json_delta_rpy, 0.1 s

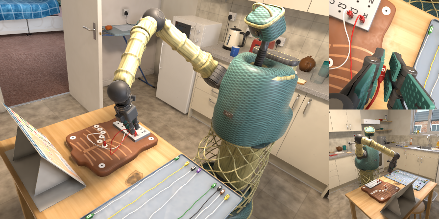R 722 -163 212, -38 -7 -92, -20 98 1, 11. Base. Camera 1241 535 846, -61 -60 -51, -75 65 12

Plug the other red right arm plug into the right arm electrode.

{"arm": {"position": {"x": 17.4, "y": -3.0, "z": -0.4}, "rotation": {"roll": 0.8, "pitch": -4.0, "yaw": -0.5}, "grip": 0.00}}
